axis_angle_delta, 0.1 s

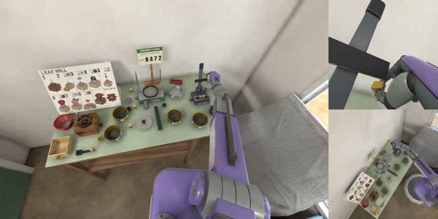R 835 -84 90, 68 28 -68, 73 -12 68, 0, tips 15 35 122, 16 64 122, 7 32 70, -8 29 64, -17 31 57. Base. Camera 27 175 842, 55 4 -83, 7 -100 0

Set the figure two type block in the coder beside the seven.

position: -1.0 -0.6 0.4; rotation: 0.83 -0.07 -0.55 16.9; thumb: 0.1 1.2 -0.4; index: 0.2 -1.2 -0.3; middle: 0.0 0.0 0.0; ring: 0.0 0.0 -0.1; little: 0.0 0.0 0.1
base: 0.0 0.0 0.0
